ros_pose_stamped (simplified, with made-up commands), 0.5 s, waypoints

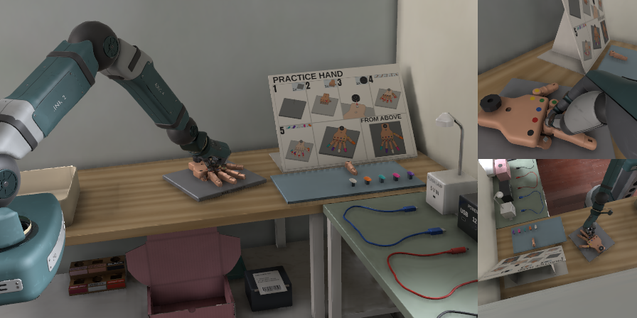R 500 572 49, -13 57 -81, 98 19 -2, 0, tips 16 44 124, 17 53 125, 6 44 64. Base. Camera 341 -948 591, 15 93 -32, 98 -18 -6
pose: {position: {x: 0.5002, y: 0.5719, z: 0.0491}, orientation: {x: -0.607, y: -0.733, z: -0.186, w: 0.243}}
gripper: {position: 0.0000}
thumb: {thumb_x: 0.0163, thumb_y: 0.0441, thumb_z: 0.1240}
index: {index_x: 0.0167, index_y: 0.0531, index_z: 0.1254}
middle: {middle_x: 0.0062, middle_y: 0.0442, middle_z: 0.0645}
base: {forward: 0.0000, left: 0.0000, turn_left: 0.000}

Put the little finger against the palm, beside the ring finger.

pose: {position: {x: 0.5003, y: 0.5717, z: 0.0584}, orientation: {x: -0.608, y: -0.733, z: -0.184, w: 0.243}}
thumb: {thumb_x: 0.0172, thumb_y: 0.0616, thumb_z: 0.1169}
index: {index_x: 0.0194, index_y: 0.0351, index_z: 0.1177}
middle: {middle_x: 0.0062, middle_y: 0.0452, middle_z: 0.0631}
base: {forward: -0.0001, left: 0.0000, turn_left: 0.000}
